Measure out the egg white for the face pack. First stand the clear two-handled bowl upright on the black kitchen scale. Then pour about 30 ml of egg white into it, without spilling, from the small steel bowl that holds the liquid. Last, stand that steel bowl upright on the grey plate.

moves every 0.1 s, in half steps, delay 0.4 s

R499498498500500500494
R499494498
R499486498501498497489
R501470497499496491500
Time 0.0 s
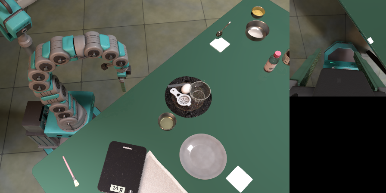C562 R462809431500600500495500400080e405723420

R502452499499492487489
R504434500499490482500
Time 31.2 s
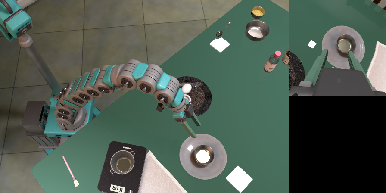C562 R542766348550579465461485409048e453733391

hold
R497498499
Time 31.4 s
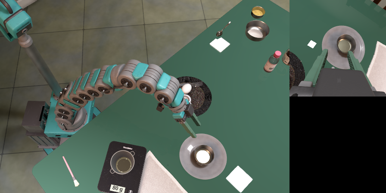C562 R542766348550579465461485409048e454733391

hold
hold
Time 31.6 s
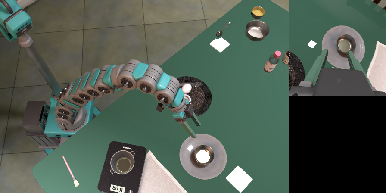C562 R542766348550579465461485409048e454733391

hold
hold
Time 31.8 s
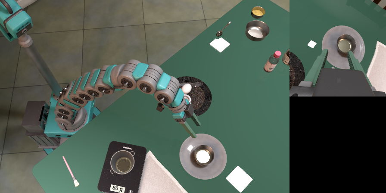C562 R542766348550579465461485409048e454733391

hold
hold
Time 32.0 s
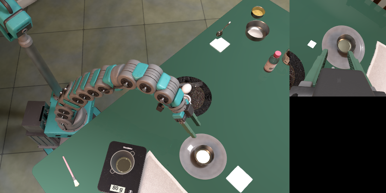C562 R542766348550579465461485409048e453733391

hold
hold
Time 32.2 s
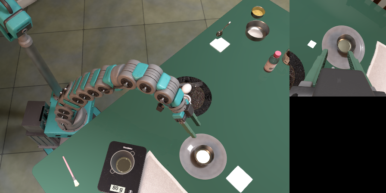C562 R542766348550579465461485409048e453733391

hold
hold
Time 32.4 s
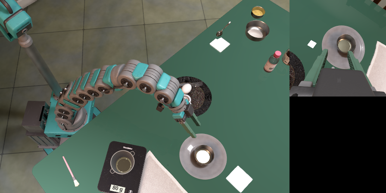C562 R542766348550579465461485409048e453733391

done
